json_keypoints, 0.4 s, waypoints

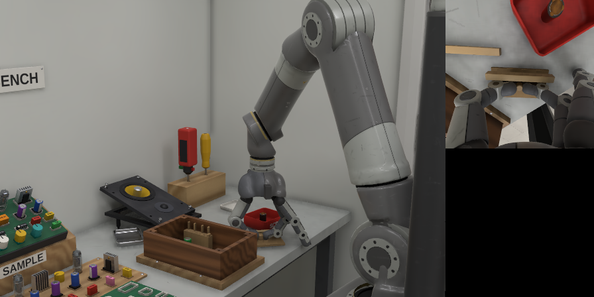R 477 -163 812, 0 0 -100, -61 -79 0, 9, tips 0 -18 157, 30 109 169, 0 14 159, -30 105 172. Base. Camera -342 869 1341, 66 -72 -23, -74 -68 1
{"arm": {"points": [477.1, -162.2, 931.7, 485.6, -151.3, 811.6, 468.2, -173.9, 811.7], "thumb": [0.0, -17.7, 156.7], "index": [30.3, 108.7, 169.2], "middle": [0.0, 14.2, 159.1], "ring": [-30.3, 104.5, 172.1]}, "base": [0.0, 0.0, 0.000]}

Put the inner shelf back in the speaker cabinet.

{"arm": {"points": [477.3, -160.9, 961.0, 483.5, -153.1, 841.0, 471.3, -168.9, 841.0], "thumb": [0.0, -11.7, 154.7], "index": [30.3, 104.6, 171.7], "middle": [0.0, 6.3, 155.6], "ring": [-30.3, 97.3, 175.3]}}
